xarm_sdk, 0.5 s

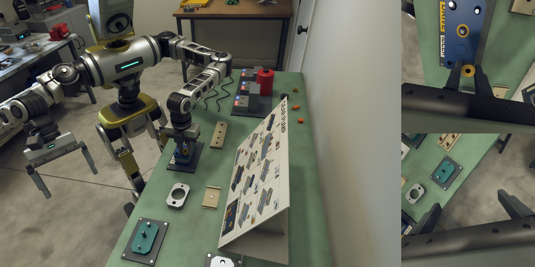R 438 -371 1064, 47 -2 -88, -6 -100 0, 110. L 437 -6 927, 0 0 -100, 85 52 0, 25. Base. Camera 994 -357 1558, -61 46 -65, 65 76 -6
right.set_servo_cartesian([438.2, -370.8, 1064.3, -179.8, -28.1, -3.4])
right.set_gripper_position(850)
left.set_servo_cartesian([437.2, -6.3, 927.4, -179.9, -0.2, 121.4])
left.set_gripper_position(193)
base.move(0.0, 0.0, 0.0)

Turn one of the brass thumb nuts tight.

right.set_servo_cartesian([438.5, -370.8, 1064.1, -179.8, -28.1, -3.4])
left.set_servo_cartesian([437.2, -6.3, 927.4, -179.9, -0.2, 121.9])
left.set_gripper_position(309)
